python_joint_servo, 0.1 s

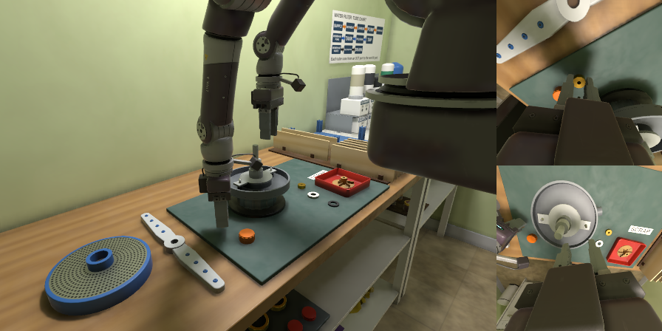R joints -19 43 21 78 0 38 0, 500 -39 1080, 1 0 -100, 33 -94 0, 36. L joints -3 55 37 72 0 16 54, 459 169 914, 0 0 -100, 78 -63 0, 23. Torso joints 916. Base. Camera -6 497 1266, 69 -62 -36, -68 -74 -3
right.servo_j([-0.329, 0.745, 0.366, 1.365, -0.003, 0.656, -0.008])
right.gripper.move(0.036)
left.servo_j([-0.052, 0.969, 0.641, 1.248, 0.004, 0.280, 0.943])
left.gripper.move(0.023)
torso.move(0.916)
base.move(0.000, 0.000, 0.000)

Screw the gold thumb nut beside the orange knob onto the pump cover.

right.servo_j([-0.219, 0.694, 0.427, 1.456, -0.016, 0.556, -0.369])
left.servo_j([-0.077, 0.825, 0.634, 1.341, 0.005, 0.340, 1.246])
left.gripper.move(0.013)
